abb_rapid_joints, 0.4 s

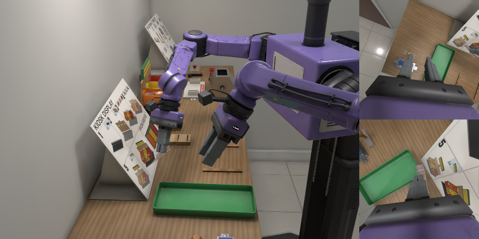R joints 96 26 80 96 66 69 1, 542 21 151, 27 33 -91, 79 -62 1, 2. L joints 148 80 48 131 59 89 19, 468 291 273, 50 -4 -87, -9 -100 0, 32. Torso joints 726. Base. Camera 668 1004 725, -17 -89 -43, -98 20 -3
T_ROB_R: MoveAbsJ [95.5,26.3,80.3,96.3,66.3,69.0,1.3], vmax, fine, tool0;
T_ROB_R: g_MoveTo 1.9;
T_ROB_L: MoveAbsJ [147.5,80.3,48.5,131.4,59.3,88.7,19.4], vmax, fine, tool0;
T_ROB_L: g_MoveTo 32.0;
Set_torso [725.8];
Set_base [0.0,0.0,0.0];

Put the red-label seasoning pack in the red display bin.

T_ROB_R: MoveAbsJ [95.6,26.5,80.3,96.6,66.2,69.1,1.5], vmax, fine, tool0;
T_ROB_R: g_MoveTo 4.4;
T_ROB_L: MoveAbsJ [147.4,80.0,48.5,131.4,59.4,88.5,19.6], vmax, fine, tool0;
Set_base [0.0,0.0,-9.8];
